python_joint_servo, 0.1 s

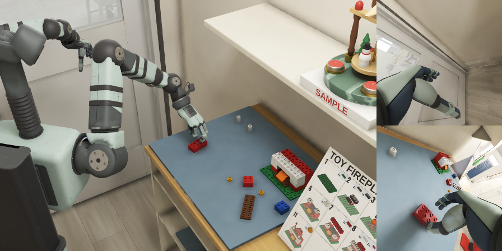R joints 147 -9 -16 113 30 -48 91, 391 -389 65, 0 -2 -100, -53 -84 2, 41, tips 13 13 104, 20 66 105, 5 67 105, -8 34 56. L joints 155 10 53 93 57 -26 -8, 516 60 234, 0 0 -100, -100 0 0, 81, tips 13 10 103, 18 -89 104, 3 -89 105, -11 -90 102. Torso joints 648. Base. Camera -806 -761 1063, 75 25 -61, 28 -96 -5
right.servo_j([2.574, -0.151, -0.276, 1.967, 0.521, -0.830, 1.589])
right.gripper.move(0.041)
right.move_thumb(0.013, 0.013, 0.104)
right.move_index(0.020, 0.066, 0.105)
right.move_middle(0.005, 0.067, 0.105)
right.move_ring(-0.008, 0.034, 0.056)
left.servo_j([2.706, 0.172, 0.922, 1.629, 0.989, -0.449, -0.140])
left.gripper.move(0.081)
left.move_thumb(0.013, 0.010, 0.103)
left.move_index(0.018, -0.089, 0.104)
left.move_middle(0.003, -0.089, 0.105)
left.move_ring(-0.011, -0.090, 0.102)
torso.move(0.648)
base.move(0.000, 0.000, 0.000)

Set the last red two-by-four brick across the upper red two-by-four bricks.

right.servo_j([2.545, -0.135, -0.269, 1.964, 0.520, -0.810, 1.614])
right.gripper.move(0.042)
right.move_thumb(0.013, 0.012, 0.104)
right.move_middle(0.005, 0.066, 0.105)
left.servo_j([2.705, 0.171, 0.922, 1.627, 0.989, -0.450, -0.141])
